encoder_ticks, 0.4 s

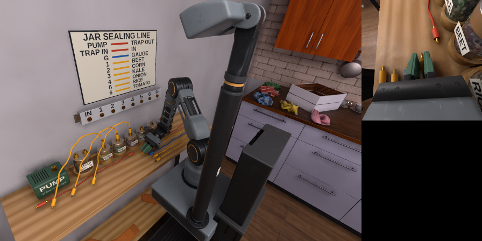R joints 20 46 117 63 64 17, 423 25 23, 3 85 -53, 100 -3 1, 13. Torso joints 541. Base. Camera -214 551 757, 51 -68 -53, -76 -65 10
2280,2577,3377,2763,2780,2244,13,541,0,0,2048

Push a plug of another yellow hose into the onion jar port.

2303,2485,3392,2684,2763,2306,0,541,0,0,2048
